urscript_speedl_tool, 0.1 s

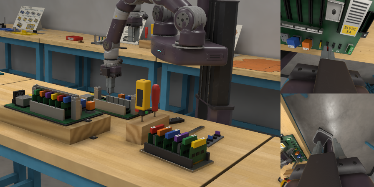R -26 287 2373, 0 100 0, 60 0 80, 40. L -125 493 2013, 1 100 0, -80 0 60, 4. Base. Camera 1415, 1 24 97, 100 -4 0

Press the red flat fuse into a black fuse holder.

speedl(in_tool([0.000, 0.000, 0.000, 0.00, 0.00, 0.00]), a=5) # right
rq_move(147) # right
speedl(in_tool([-0.001, 0.000, 0.009, 0.00, 0.00, 0.00]), a=5) # left
rq_move(255) # left
set_base([0.000, 0.000, 0.00])
